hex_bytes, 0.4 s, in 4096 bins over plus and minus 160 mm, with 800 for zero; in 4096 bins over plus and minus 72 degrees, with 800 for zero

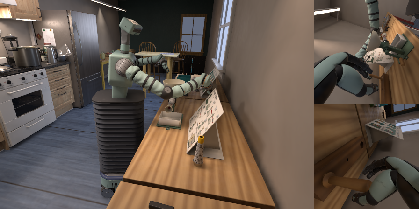R 430 436 1237, 52 84 -14, 26 0 97, 45, tips 12 11 104, 20 68 105, 6 69 105. L 107 328 1631, 45 80 -39, 0 44 90, 23, tips 13 -22 105, 20 -57 105, 5 -57 105. Base. Camera 598, 1 37 93, 100 -2 0

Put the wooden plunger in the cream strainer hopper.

8077FF83880080080076A80082E8008007D780B8007E0800800800800800800800B60800800800800800800800800800800800800
